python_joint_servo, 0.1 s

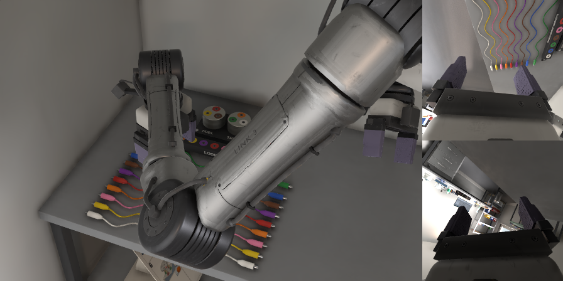R joints -31 5 -14 124 41 -103 32, 126 -68 1034, -36 61 -71, -31 -79 -52, 94. L joints 21 37 -39 107 42 -98 42, 431 242 1076, 0 0 -100, 0 -100 0, 94. Torso joints 731. Base. Camera -197 791 1827, 51 -55 -66, -73 -68 0
right.servo_j([-0.543, 0.082, -0.252, 2.159, 0.710, -1.793, 0.567])
right.gripper.move(0.094)
left.servo_j([0.364, 0.643, -0.686, 1.860, 0.728, -1.710, 0.725])
left.gripper.move(0.094)
torso.move(0.731)
base.move(0.000, 0.000, 0.000)

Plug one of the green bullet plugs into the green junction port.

right.servo_j([-0.544, 0.081, -0.254, 2.159, 0.709, -1.793, 0.567])
left.servo_j([0.363, 0.644, -0.685, 1.862, 0.728, -1.709, 0.725])
base.move(0.006, 0.001, -0.122)
